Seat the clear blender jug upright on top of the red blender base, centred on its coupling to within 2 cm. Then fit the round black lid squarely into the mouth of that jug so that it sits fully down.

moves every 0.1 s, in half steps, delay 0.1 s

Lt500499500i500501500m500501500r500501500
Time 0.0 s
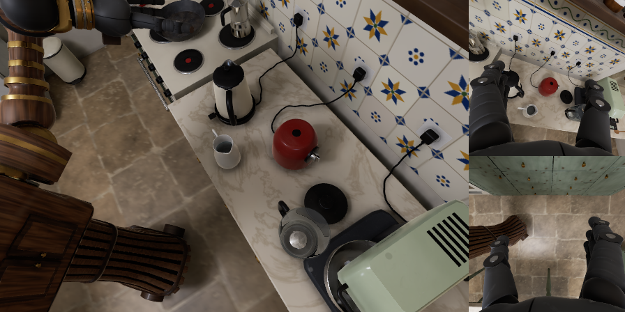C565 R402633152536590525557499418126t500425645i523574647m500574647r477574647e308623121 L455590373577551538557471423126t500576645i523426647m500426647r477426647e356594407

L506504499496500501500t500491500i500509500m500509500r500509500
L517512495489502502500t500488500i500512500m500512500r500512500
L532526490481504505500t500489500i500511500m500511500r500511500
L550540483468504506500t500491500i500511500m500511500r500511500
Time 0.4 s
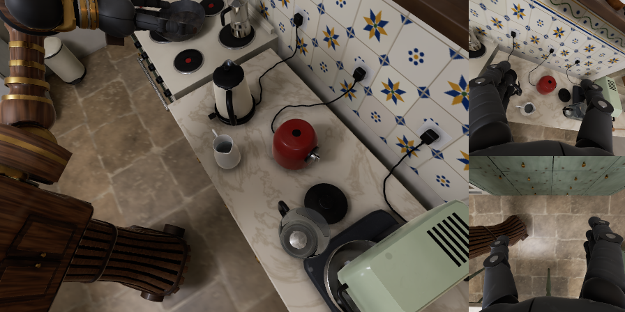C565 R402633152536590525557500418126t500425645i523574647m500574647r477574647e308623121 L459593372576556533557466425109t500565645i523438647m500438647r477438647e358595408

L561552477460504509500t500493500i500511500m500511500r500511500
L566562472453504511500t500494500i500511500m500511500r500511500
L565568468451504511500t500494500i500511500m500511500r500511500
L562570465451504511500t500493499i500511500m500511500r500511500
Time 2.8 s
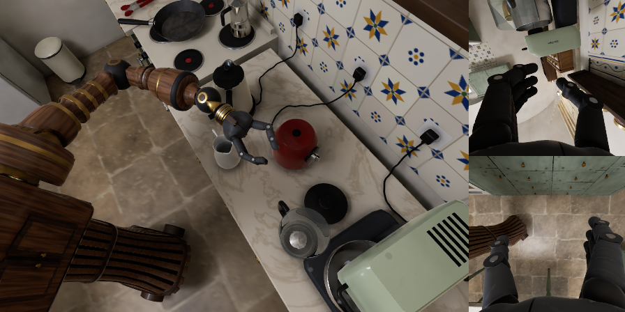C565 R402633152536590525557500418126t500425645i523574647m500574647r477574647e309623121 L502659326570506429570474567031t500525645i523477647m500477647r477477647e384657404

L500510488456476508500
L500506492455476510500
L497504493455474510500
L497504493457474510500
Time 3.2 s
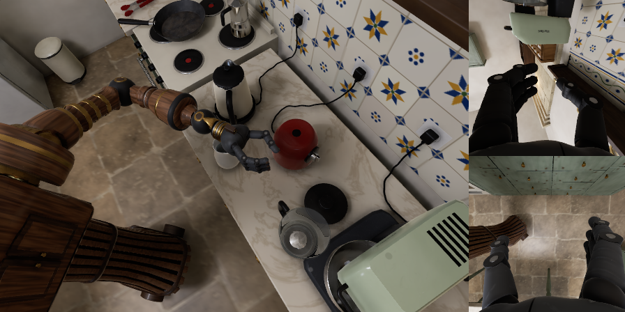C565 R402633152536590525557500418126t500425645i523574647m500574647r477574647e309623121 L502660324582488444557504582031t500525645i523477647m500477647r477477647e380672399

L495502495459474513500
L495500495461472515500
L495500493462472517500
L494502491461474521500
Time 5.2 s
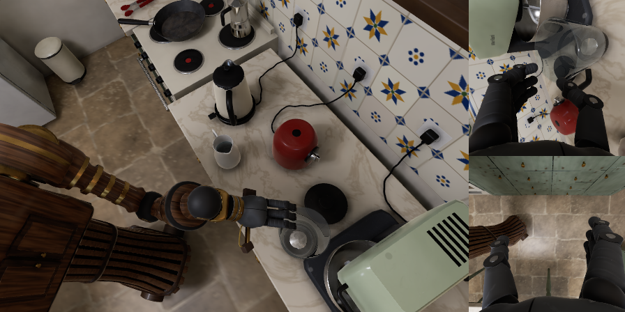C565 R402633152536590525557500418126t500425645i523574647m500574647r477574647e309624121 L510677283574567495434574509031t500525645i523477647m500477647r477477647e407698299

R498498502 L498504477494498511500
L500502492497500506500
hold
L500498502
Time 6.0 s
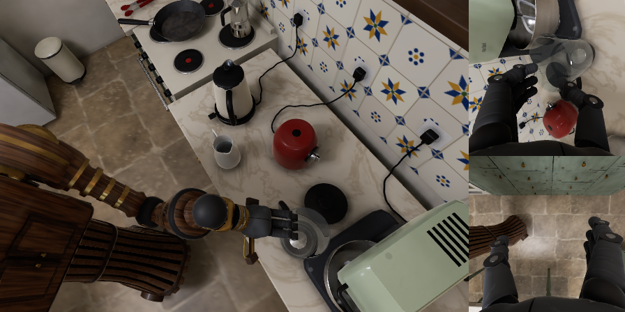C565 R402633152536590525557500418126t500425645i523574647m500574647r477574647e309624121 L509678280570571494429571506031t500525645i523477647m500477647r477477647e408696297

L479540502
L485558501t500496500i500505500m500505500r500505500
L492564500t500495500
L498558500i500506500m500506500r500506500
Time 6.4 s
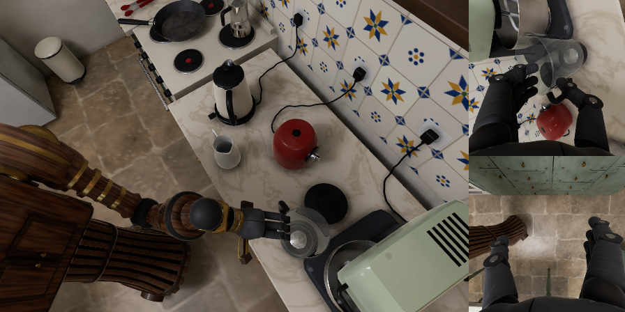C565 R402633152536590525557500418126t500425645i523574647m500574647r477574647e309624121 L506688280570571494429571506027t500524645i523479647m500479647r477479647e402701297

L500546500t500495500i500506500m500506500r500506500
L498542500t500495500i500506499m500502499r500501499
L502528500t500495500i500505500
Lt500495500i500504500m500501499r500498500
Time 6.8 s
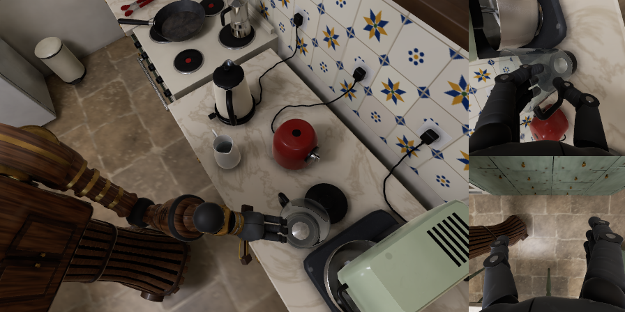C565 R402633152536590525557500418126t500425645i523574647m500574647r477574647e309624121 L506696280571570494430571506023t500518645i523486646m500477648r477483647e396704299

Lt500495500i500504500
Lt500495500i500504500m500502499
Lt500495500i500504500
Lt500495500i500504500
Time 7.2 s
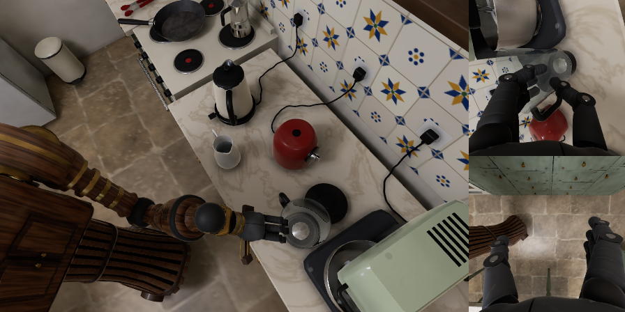C565 R402633152536590525557500418126t500425645i523574647m500574647r477574647e309624121 L506697280570571494429571506018t500513645i523491646m500477647r477481647e396705299

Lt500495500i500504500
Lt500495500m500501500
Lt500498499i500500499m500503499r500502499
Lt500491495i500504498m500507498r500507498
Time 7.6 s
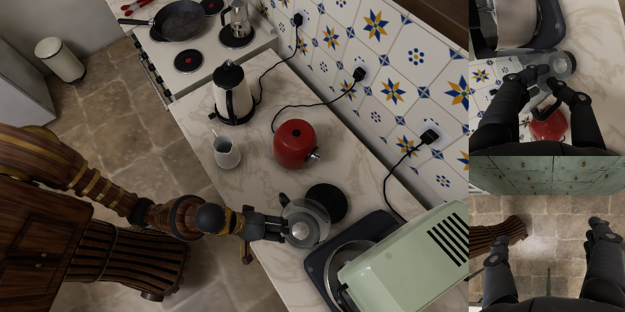C565 R402633152536590525557500418126t500425645i523574647m500574647r477574647e309624121 L506697280570571494429571506013t500507645i523495646m500477647r477482647e396705299

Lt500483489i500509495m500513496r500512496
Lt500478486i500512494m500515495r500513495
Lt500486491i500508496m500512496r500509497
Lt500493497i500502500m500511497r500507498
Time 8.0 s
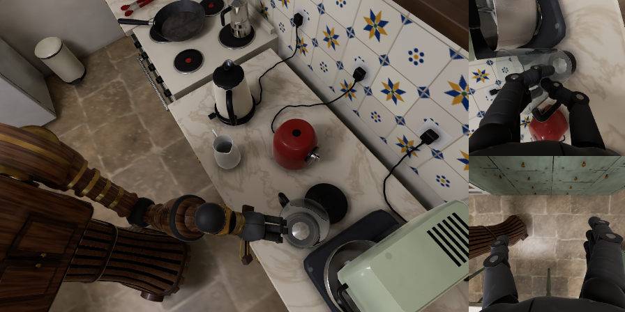C565 R402633152536590525557500418126t500425645i523574647m500574647r477574647e309624121 L506697280570571494429570506000t500498639i523505641m500480646r477487645e396705299

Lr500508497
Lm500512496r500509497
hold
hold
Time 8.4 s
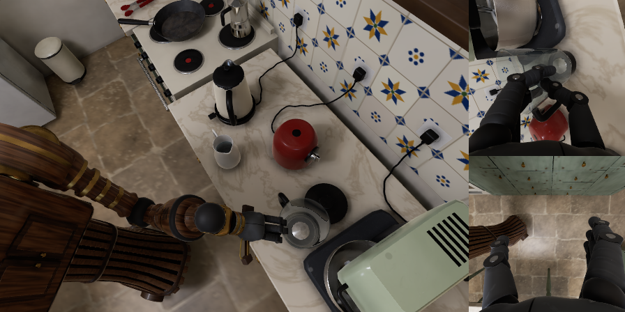C565 R402633152536590525557500418126t500425645i523574647m500574647r477574647e309624121 L506697280570571494429570506001t500498640i523504642m500480647r477487646e396705299

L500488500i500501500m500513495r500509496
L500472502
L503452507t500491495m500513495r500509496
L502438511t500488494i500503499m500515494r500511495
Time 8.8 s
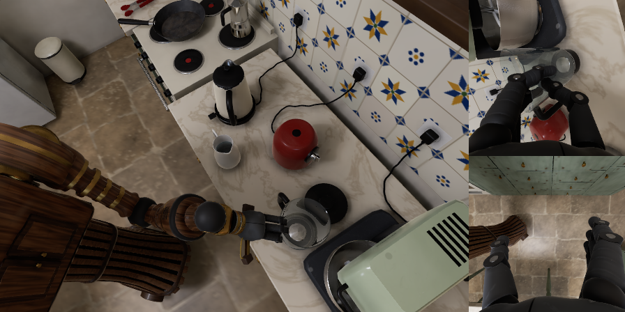C565 R402633152536590525557500418126t500425645i523574647m500574647r477574647e309624121 L506693280569572494428569506002t500500640i523505642m500480647r477487646e399703299

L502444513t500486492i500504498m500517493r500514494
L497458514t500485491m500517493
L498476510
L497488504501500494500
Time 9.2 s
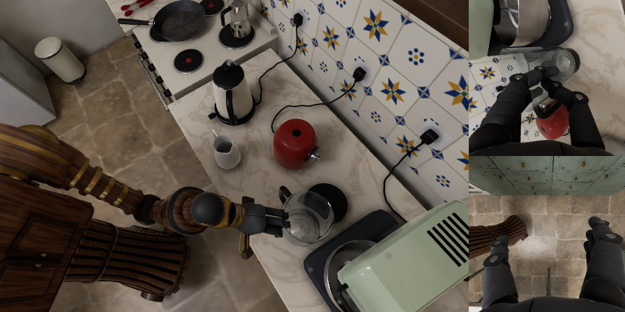C565 R402633152536590525557500418126t500425645i523574647m500574647r477574647e309624121 L507685283569572494428570506001t500499641i523509640m500480647r477487646e404700301

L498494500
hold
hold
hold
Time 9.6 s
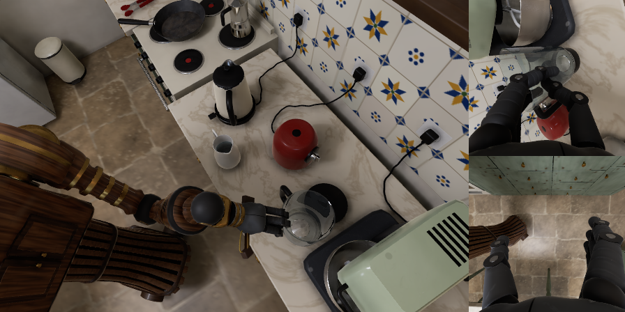C565 R402633152536590525557500418126t500425645i523574647m500574647r477574647e309624121 L507685283570571494429570506001t500499641i523509640m500480647r477487646e404701301

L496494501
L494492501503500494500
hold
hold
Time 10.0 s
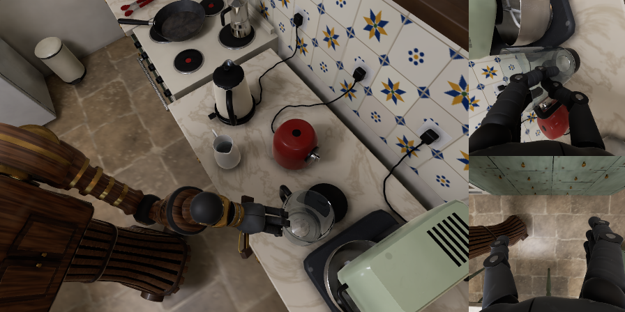C565 R402633152536590525557500418126t500425645i523574647m500574647r477574647e309624121 L507684283571571494430571506001t500499641i523509640m500480647r477487646e403701300

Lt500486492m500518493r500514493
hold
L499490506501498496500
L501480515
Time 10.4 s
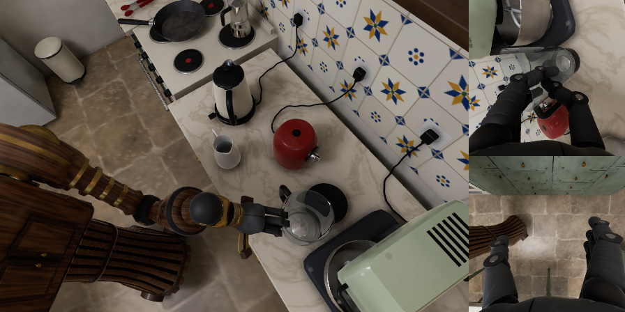C565 R402633152536590525557500418126t500425645i523574647m500574647r477574647e309624121 L507684283571571494430571506001t500499641i523509640m500481647r477487646e403701300

L507466526503496496500
L513450541503494496500
L515438550501492496500
L518434556503492496500
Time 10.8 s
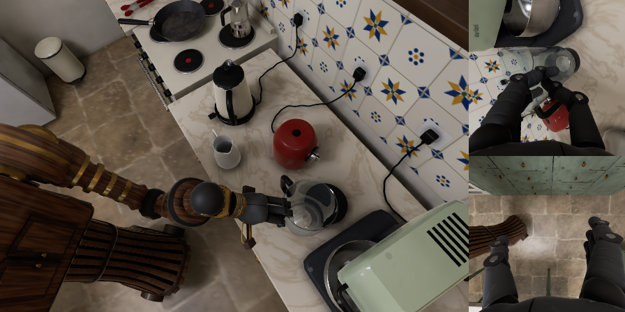C565 R402633152536590525557500418126t500425645i523574647m500574647r477574647e309624121 L510675291571571498429571503001t500499641i523509640m500481647r477487646e411697307

L519434559503492496500
L519432559503492496500
L521436559503490496500
L525442564503490496500t500487493m500518492r500514493
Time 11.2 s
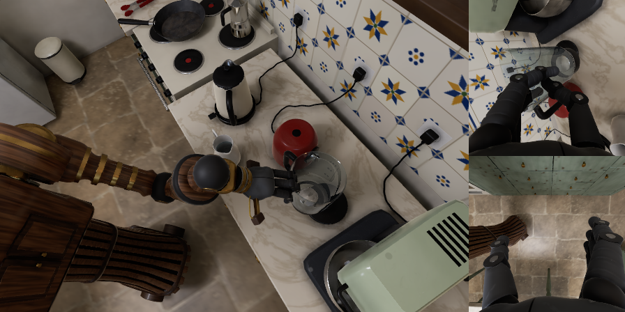C565 R402633152536590525557500418126t500425645i523574647m500574647r477574647e309624121 L515662304571571503429571499001t500499641i523509640m500481647r477488646e422688317

L528450568503490496500
L529456571503488496500
L527460572503488496500
L520464575503488496500
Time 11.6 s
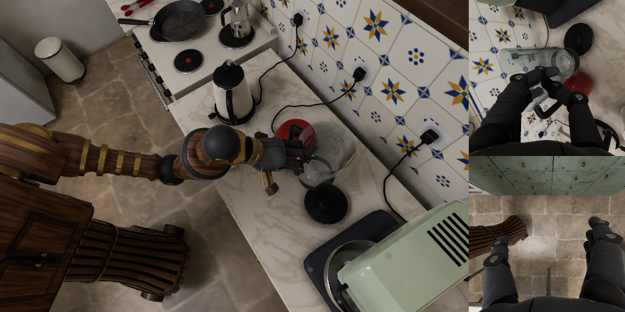C565 R402633152536590525557500418126t500425645i523574647m500574647r477574647e309624121 L522653320570571509429570493001t500500641i523509640m500481647r477488646e429679329

L505468578503488496500
L489472581503488494500
L473476580503490494500
L461480578503492496500
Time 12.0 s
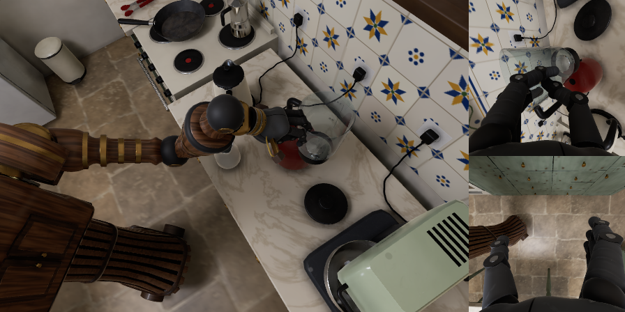C565 R402633152536590525557500418126t500425645i523574647m500574647r477574647e309624121 L521648338569570515431571487001t500500641i523509640m500481647r477488646e430675344

L458484571504492499500
L460494560504492499500
L470510541503494496500
L484532521503496496500
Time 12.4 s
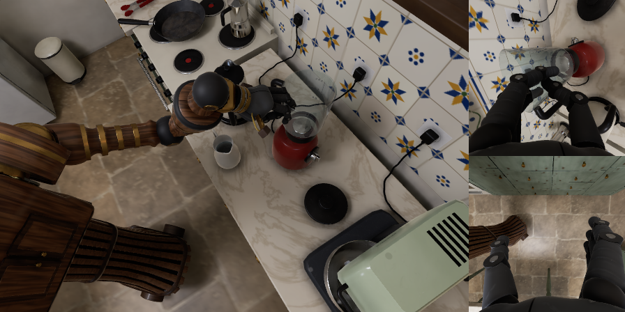C565 R402633152536590525557500418126t500425645i523574647m500574647r477574647e309624121 L513649351568570520431571484001t500500641i523509640m500481647r477488646e424675360

L493540507
L496534499502498498500
L496522499
L496514499
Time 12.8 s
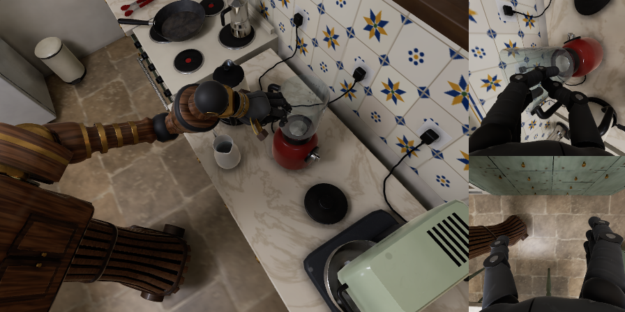C565 R402633152536590525557500418126t500425645i523574647m500574647r477574647e309624121 L512657352568571520431571483001t500500641i523509640m500481647r477488646e420678363

L494506499t500488494r500515493
L496498499
L496496499
hold
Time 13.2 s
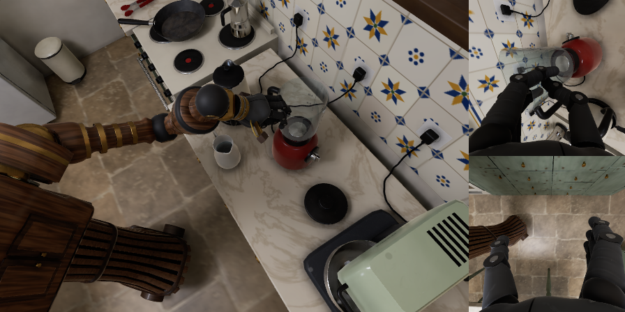C565 R402633152536590525557500418126t500425645i523574647m500574647r477574647e309624121 L512659352568571521431571483001t500500641i523509640m500481647r477488646e418679363

hold
L498498502500500500500t500494497m500510496r500508496
Lt500501500m500501500r500500501
Lt500502500i500498500m500498500r500498500
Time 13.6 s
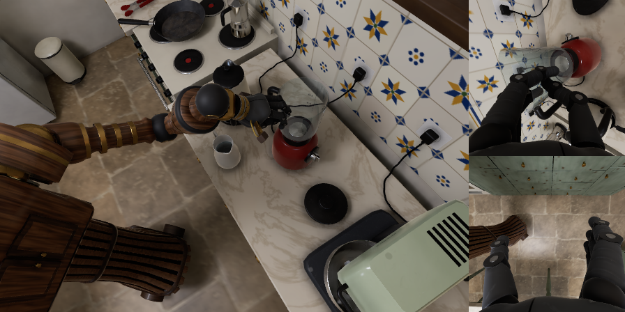C565 R402633152536590525557500418126t500425645i523574647m500574647r477574647e309624121 L512659352567571520431570483001t500500641i523509640m500480647r477487647e418679363

L498500500t500503500i500497500m500497499r500498499
Lt500504501i500495501m500496500r500497499
Lt500512502i500486503m500494500r500494500
Lt500514503i500482505r500493500
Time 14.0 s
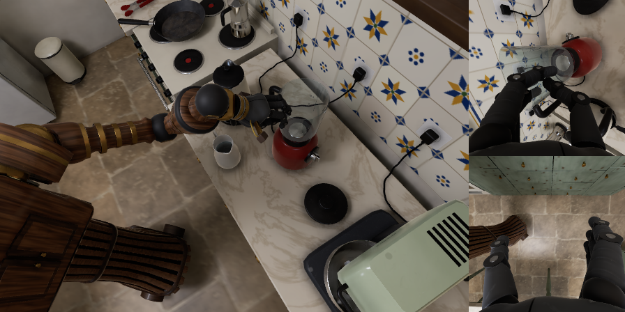C565 R402633152536590525557500418126t500425645i523574647m500574647r477574647e309624121 L512659352568571520431571483010t500505642i523503641m500476647r477483646e418679364

Lt500512502i500483504m500498499r500496500
Lt500508502i500488503m500503500r500501500
Lt500505501i500493502m500505500r500504500
Li500494502m500507500r500504500
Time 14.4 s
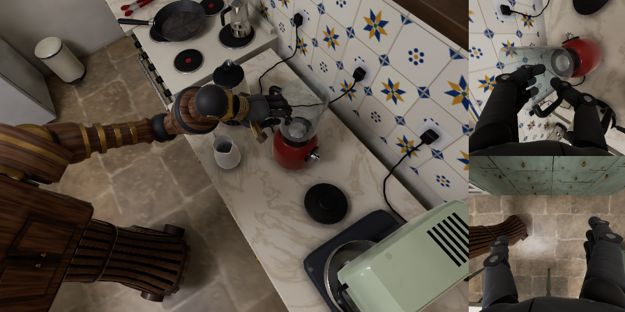C565 R402633152536590525557500418126t500425645i523574647m500574647r477574647e309624121 L512659352568571521431571483023t500516644i523488645m500475647r477480647e418680363

Li500494502m500507499
Li500493502m500507499
Li500493502m500507499
Li500493502m500508498
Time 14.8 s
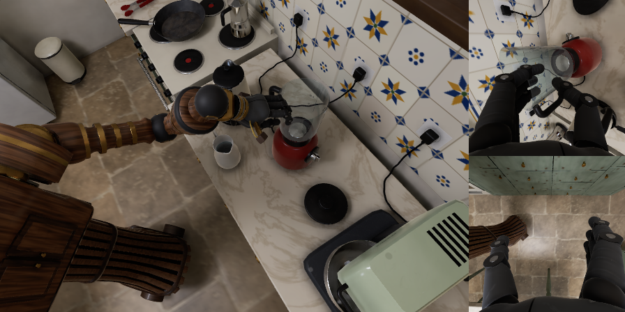C565 R402633152536590525557500418126t500425645i523574647m500574647r477574647e309624121 L512659352568570521431571483023t500518645i523486646m500477648r477482647e418680363

L502500502500506500500i500493502m500509498r500502500
L501500506500518500500i500493502m500510498
L502500509500528502500i500493501r500501500
Re496494501 L502500511500532502500m500510497
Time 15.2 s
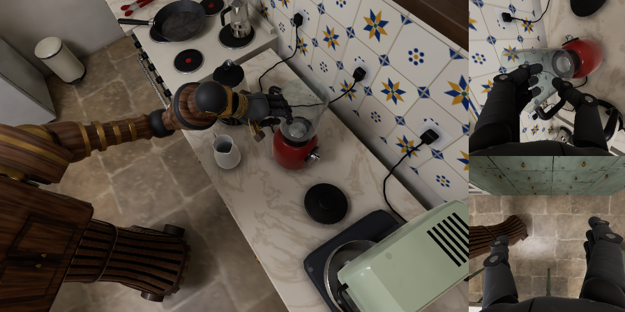C565 R402633152536590525558500418126t500425645i523574647m500574647r477574647e309624121 L512658352570570515430571490021t500518645i523484647m500479648r477484647e416678367

R500498502 L502500511498534500500i500494501
L503496507498534500500m500508497
Re498496500 L503490505498524500500
L502482500
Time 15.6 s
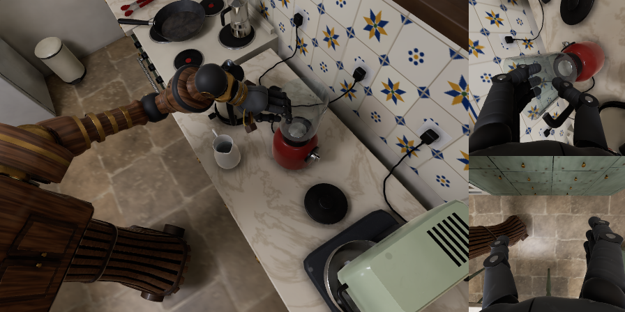C565 R402633152536590525557499418126t500425645i523574647m500574647r477574647e308622122 L513658354570571496430571508016t500518645i523482647m500484646r477484647e411671381

L500474498500502500500i500497501
L498470498m500502499
Re506510499 L496470501t500507500i500490501m500494500r500493500
L496472501i500489501m500491500
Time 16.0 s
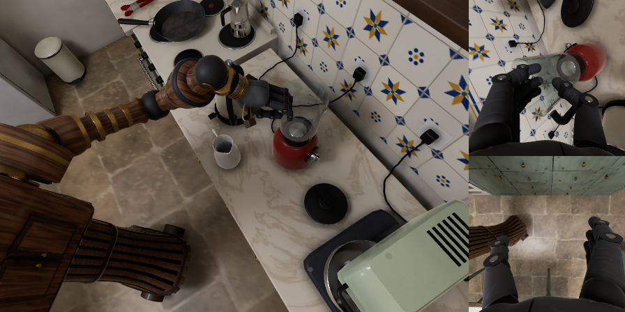C565 R402633152536590525557500418126t500425645i523574647m500574647r477574647e308621122 L513653353570571495430570509014t500518645i523481647m500486646r477484647e413670380

L498480502i500494500m500491500
R498500500 Li500501499m500496501
Li500504499m500498501
hold
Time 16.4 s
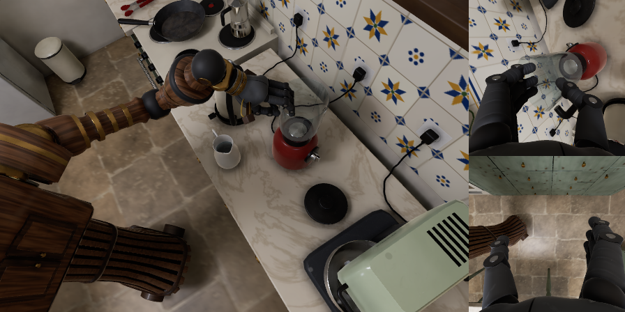C565 R402633152536590525557500418126t500425645i523574647m500574647r477574647e309623121 L513650354570571495430571509029t500524645i523474647m500477646r477477647e414668379

hold
hold
hold
L500500498
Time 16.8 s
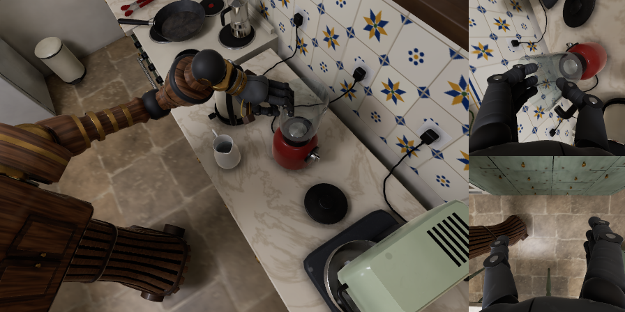C565 R402633152536590525557500418126t500425645i523574647m500574647r477574647e309623121 L513650354570571495430571509030t500525645i523476647m500477646r477477647e414668379

hold
L500500500
hold
R498498502e494492501
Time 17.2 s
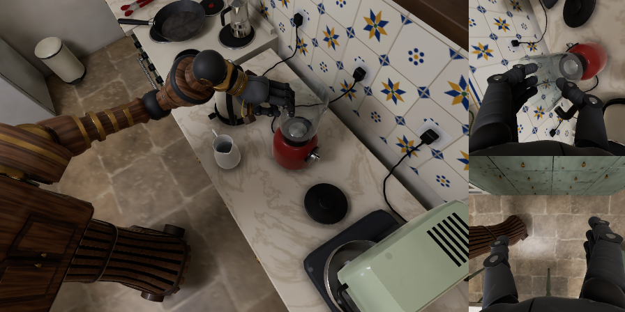C565 R403633152536590525557500418126t500425645i523574647m500574647r477574647e309623121 L514650353570571495430570509030t500525645i523476647m500477646r477477647e414668379

L496498501
R496498501e502504498
Re502504498 L500500500
R506500499e476454510 L502502498t500507503i500490502m500493503r500489502
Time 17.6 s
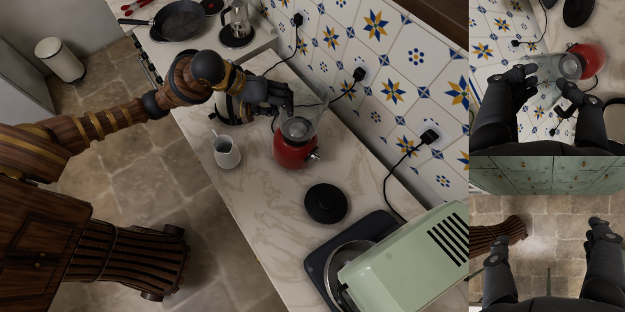C565 R401632152536590525557499418126t500425645i523574647m500574647r477574647e307622122 L513650354571571495430571509030t500525645i523476647m500477646r477477647e414668379

Re475450512 Lt500522505i500463503m500477504r500462503
Lt500541503i500437492m500460502r500436492
Lt500541499i500435481m500459498r500440485
Re525548488 L498498498t500533495m500471495
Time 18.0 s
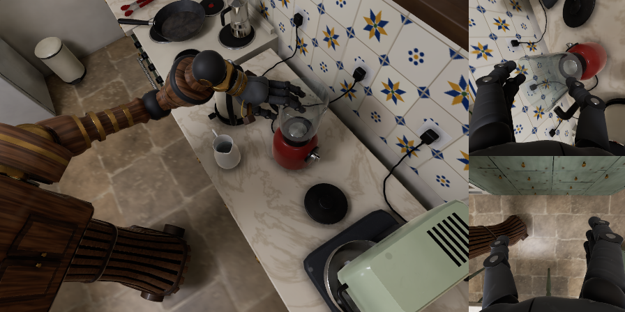C565 R402633152536590525557500418126t500425645i523574647m500574647r477574647e305616123 L513650354570571495430571509085t500550650i523430647m500447651r477429648e414669379

Lm500485496r500485491
Li500492493m500494498r500488491
R500502500
L495498503t500498499m500504500
